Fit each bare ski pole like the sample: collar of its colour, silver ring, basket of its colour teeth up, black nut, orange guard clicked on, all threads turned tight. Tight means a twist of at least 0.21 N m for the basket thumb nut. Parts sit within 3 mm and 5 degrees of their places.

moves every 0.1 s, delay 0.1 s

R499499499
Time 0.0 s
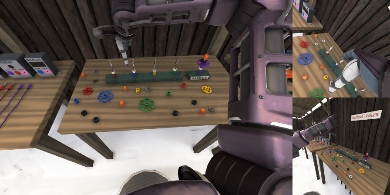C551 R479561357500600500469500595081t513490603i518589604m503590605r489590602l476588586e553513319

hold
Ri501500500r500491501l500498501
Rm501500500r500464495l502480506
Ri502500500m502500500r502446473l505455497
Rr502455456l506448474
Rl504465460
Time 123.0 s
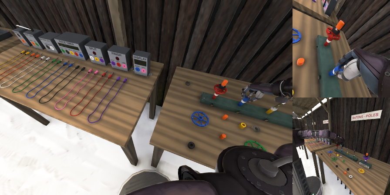C551 R624610340500600500461500592013t513525604i520549605m506552605r491536547l482535543e612541263

hold
hold
hold
hold
hold
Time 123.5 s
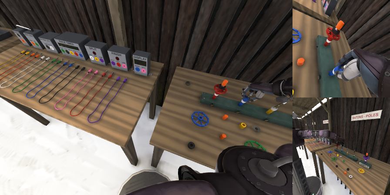C551 R624610340500600500461500592013t514525604i520549605m506552605r491536547l482535543e612541263

R498499500t500509498i499496499m500496499
R498497500t499500500i500499500m500499500
R498490500t500498500i500502500m500502500
R498480500t501496500i500504500m500504500
R499467500t501490500i500514500m500511500r500500501l500500501
R499457500t500483500i500521500m500517500r500499504l500500503
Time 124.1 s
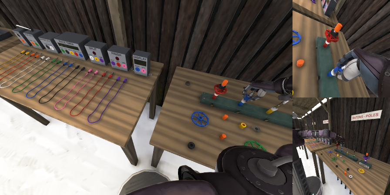C551 R624607340500600500461500592016t513523605i520550606m506554605r491536547l482535543e612539262

R497452503t499487500i500517500m500513500r500499503l500499503
R495455507t499493500r500499505l501498505
R490471516500502500500r500499504l500499503
R485489526500504500500r500499504
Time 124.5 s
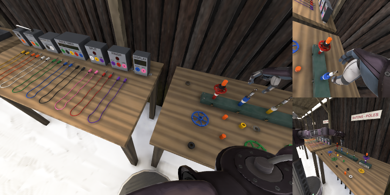C551 R623590341500600500461500592048t513509605i520569606m506569605r491535550l481534546e611535260

R479506536500506500500l500500501
R474517543500507500500r500500502
R470524543500508500500l501500501
R468526541500509500500
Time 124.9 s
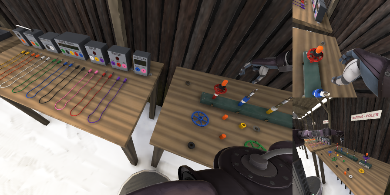C551 R616588355500600499468500595050t513508605i520571606m506570605r491534555l481533549e610538270

R466527537501509500500
R464528535501509500500l500499501
R461528532501508500500
R459528529501508500500
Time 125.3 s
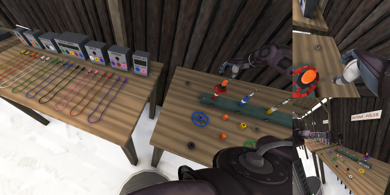C551 R605598369500600499479500598050t513508605i520571606m506570605r491534556l482534549e606548283

R458528525501509499500
R457529522500509499500i500499500
R458528520500509500500
R461527517500509500500
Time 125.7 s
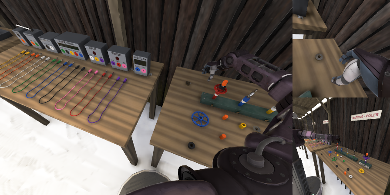C551 R588610381500600500491500600050t513508605i520571606m506570605r491534556l482533550e599558294

R467524513501508500500
R473521509501508500500
R481517505500509500500
R489512503500508500500
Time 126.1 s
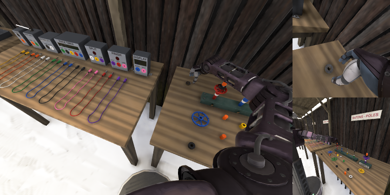C551 R573622389500600500504500600049t513508605i520570606m506570605r491534556l482533550e591566302

R495507501501505500500
hold
hold
hold
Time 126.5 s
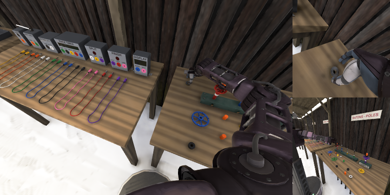C551 R570626390499600500512500599049t513508605i520570606m506570605r491534556l482533550e589569303

R499499499
hold
R499499498
hold
R500499498
hold
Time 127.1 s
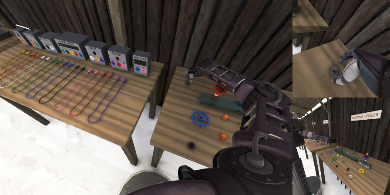C551 R570626390499600500512500599049t513508605i520570606m506570605r491534556l482533550e589568303

hold
R499506499t500504500i500496500m499495500
R499513498
R500515498t500504500i500496500m500495500
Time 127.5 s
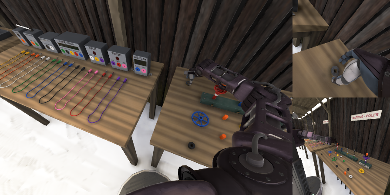C551 R570627390499600500512500599046t513510605i520568606m505568605r491534556l482533550e589569303

R500512499t500504500i500494500m500495500
Rt500504500i500494500m500495500
R499502499t500504500i500494500m500495500
Rt500504500i500493500m500495500
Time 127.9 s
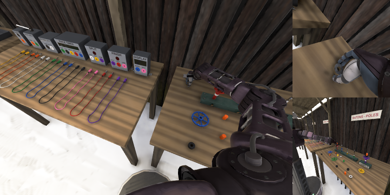C551 R570632389499600500512500599035t513514605i520562606m505562605r491534556l482533550e588571303

Rt500505500i500493500m500495500
Rt500506500i500493500m500495500
Ri500493499m500495500
R499500499t500502499i500498499m500495500
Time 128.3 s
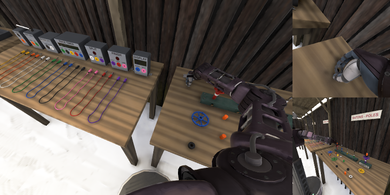C551 R570631389499600500512500599026t513517605i520555606m505556605r491534556l482533550e588571304

Rt500507499i499496499m500498499
Rt501514497i499494498m500496498r500500498l501501498
Rt502521495i498490498m500494497
Rt502522494i498490497m500493497r500500497
Ri498489497m500491497l501500498
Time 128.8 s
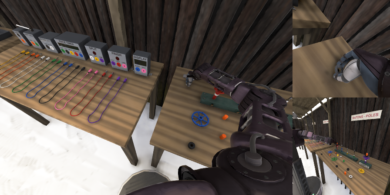C551 R570632389499600500512500599023t513519605i520553606m505555605r491534554l482533548e588571304

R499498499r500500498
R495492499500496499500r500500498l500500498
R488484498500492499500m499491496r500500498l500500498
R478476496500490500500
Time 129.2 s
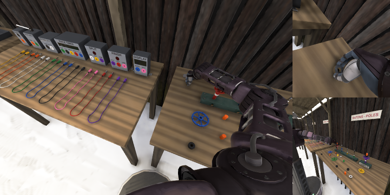C551 R569630389500600500508500600023t513519605i520553606m506555605r492534552l482533546e588571303

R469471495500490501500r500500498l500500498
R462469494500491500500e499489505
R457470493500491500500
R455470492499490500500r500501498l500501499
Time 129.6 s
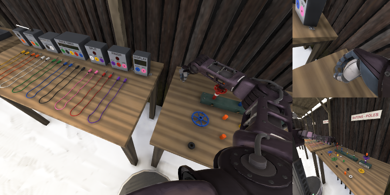C551 R556618387500600500495500600023t513519605i520553606m505555605r492534550l482533544e589567304

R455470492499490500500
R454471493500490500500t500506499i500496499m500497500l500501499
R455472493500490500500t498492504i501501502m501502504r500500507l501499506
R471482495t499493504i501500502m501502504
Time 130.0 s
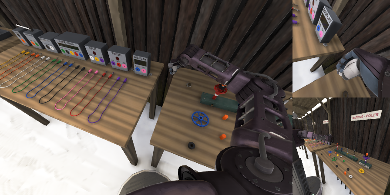C551 R537607385500600500480500598000t514536601i519544604m505546602r492534548l482535543e585565309

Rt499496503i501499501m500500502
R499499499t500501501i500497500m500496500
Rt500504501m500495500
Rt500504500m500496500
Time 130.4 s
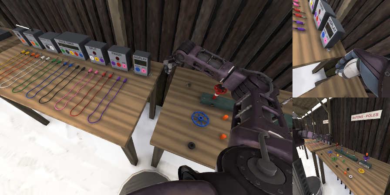C551 R532603384500600500477500597002t513531604i520544605m505547605r492534555l482533550e582564311

Rt500504500m500496500
Rt500505498i499497499m500498499 B498496493
Rt501511496i498494498m499495498r500500498l500500499 B493486477
Rt502516493i498491497m499493496l500500498 B487475459
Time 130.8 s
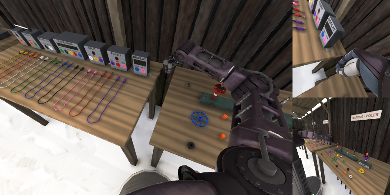C551 R533603384500600500477501597000t513535604i520542605m505543605r492534555l482533550e582564311

Rt501506498i499496499m500498499r500500497 B483468447
Rt501502499i500498499l500500498 B482466444
Rr500500498l500500498 B484471451
Rt500503499r500500498 B489480466
